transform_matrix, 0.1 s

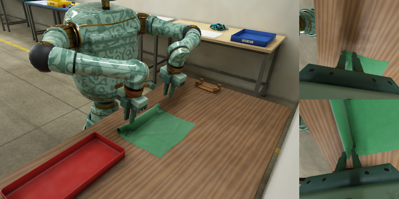R 483 -211 65, -17 -2 -98, 98 9 -17, 18. L 469 33 78, -18 -2 -98, 98 9 -18, 18. Base. Camera 1047 -684 571, -60 62 -50, 71 70 2
right matrix: -0.094 0.981 -0.172 0.483 0.996 0.092 -0.022 -0.211 -0.006 -0.173 -0.985 0.065; gripper: 0.018
left matrix: -0.090 0.980 -0.176 0.469 0.996 0.088 -0.020 0.033 -0.004 -0.177 -0.984 0.078; gripper: 0.018
base: 0.000 0.000 0.000

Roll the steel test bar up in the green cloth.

right matrix: -0.094 0.990 -0.107 0.458 0.996 0.093 -0.016 -0.181 -0.006 -0.108 -0.994 0.063
left matrix: -0.089 0.990 -0.112 0.447 0.996 0.088 -0.013 0.077 -0.003 -0.113 -0.994 0.091
